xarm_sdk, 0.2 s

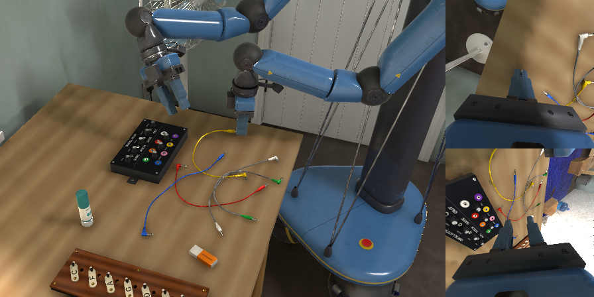R 647 -113 151, -9 66 -75, -53 60 60, 32. L 465 -91 27, 1 -1 -100, 52 85 0, 2. Camera 1107 792 867, -42 -64 -64, -85 53 3
right.set_servo_cartesian([647.0, -112.7, 150.7, 141.3, 17.3, -151.8])
right.set_gripper_position(285)
left.set_servo_cartesian([465.3, -91.4, 27.0, -180.0, 0.8, 148.7])
left.set_gripper_position(19)

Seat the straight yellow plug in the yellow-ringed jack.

right.set_servo_cartesian([620.8, -111.2, 149.5, 137.1, 16.2, -156.7])
left.set_servo_cartesian([468.8, -80.3, 51.6, -180.8, 5.4, 144.4])
left.set_gripper_position(2)
